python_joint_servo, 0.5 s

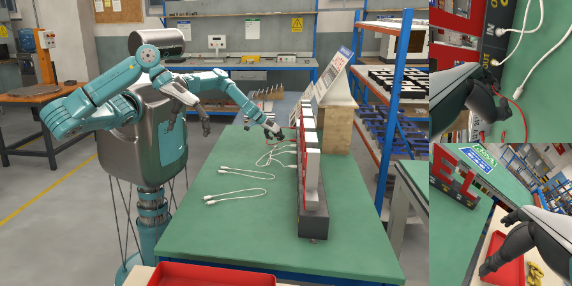R joints 145 79 -97 120 93 -91 41, 416 -355 371, 0 0 -100, 100 0 0, 96, tips 15 -12 123, 21 106 124, 4 106 125. L joints 92 86 -112 115 23 -53 46, 457 505 48, 5 51 -86, -100 10 0, 11, tips 17 -29 107, 18 -66 108, 7 -43 74. Torso joints 285. Base. Camera 876 -1179 675, -39 85 -35, 91 41 -3
right.servo_j([2.531, 1.379, -1.699, 2.099, 1.618, -1.588, 0.717])
right.gripper.move(0.096)
right.move_thumb(0.015, -0.012, 0.123)
right.move_index(0.021, 0.106, 0.124)
right.move_middle(0.004, 0.106, 0.125)
left.servo_j([1.606, 1.495, -1.953, 2.011, 0.409, -0.918, 0.797])
left.gripper.move(0.011)
left.move_thumb(0.017, -0.029, 0.107)
left.move_index(0.018, -0.066, 0.108)
left.move_middle(0.007, -0.043, 0.074)
torso.move(0.285)
base.move(0.000, 0.000, 0.000)

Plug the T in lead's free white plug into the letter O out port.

right.servo_j([2.530, 1.380, -1.700, 2.100, 1.618, -1.587, 0.717])
left.servo_j([1.604, 1.420, -2.088, 1.944, 0.279, -0.883, 0.974])
left.move_middle(0.007, -0.044, 0.074)
